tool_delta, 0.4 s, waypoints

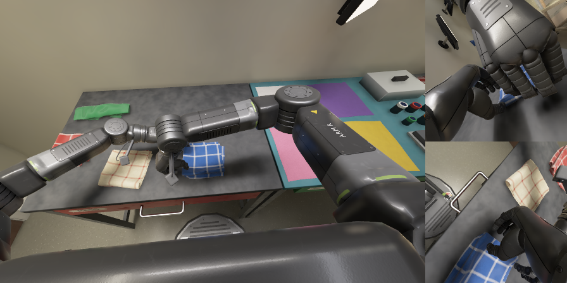R -112 528 228, 40 91 14, -91 41 -8, 30, tips 15 24 124, 21 69 125, 4 69 125, -13 69 122, -27 71 109. L -115 527 326, 52 84 12, -84 53 -7, 30, tips 15 -24 124, 21 -69 125, 4 -69 125, -13 -69 122, -28 -71 109. Base. Head -5 56. Camera 1413, 0 84 55, 100 0 0

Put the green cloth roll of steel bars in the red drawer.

R497487470480500502501t500500500i500500500m500500500r500501500l500500500 L498484471480500502501i500500500m500500500r500500500l500500500 B500500500 E501500
